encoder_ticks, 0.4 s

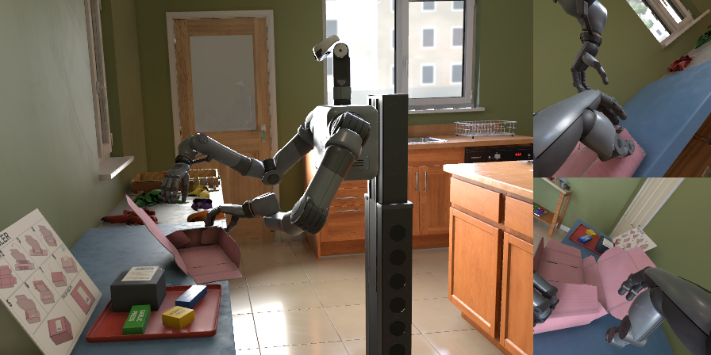R joints 35 26 -12 93 64 -81 -33, 636 -116 983, 7 17 -98, 44 88 18, 61, tips 16 8 123, 27 85 124, 6 86 125, -16 85 121. L joints 30 27 -79 100 -41 -58 91, 495 -98 865, 54 -20 -82, -77 29 -57, 40, tips 16 -24 124, 26 -79 125, 6 -81 124, -16 -84 121. Torso joints 680. Base. Camera 485 1763 1351, -9 -98 -16, -99 10 -4
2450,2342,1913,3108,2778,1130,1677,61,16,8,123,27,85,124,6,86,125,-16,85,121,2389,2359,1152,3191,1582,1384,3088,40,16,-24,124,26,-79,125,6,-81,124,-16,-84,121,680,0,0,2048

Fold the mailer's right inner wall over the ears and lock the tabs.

2488,2318,1876,3085,2616,1195,1859,60,16,8,123,27,85,125,6,85,124,-16,85,121,2389,2355,1153,3182,1600,1394,3089,22,17,-31,124,26,-79,125,6,-78,124,-15,-76,121,679,0,0,2048
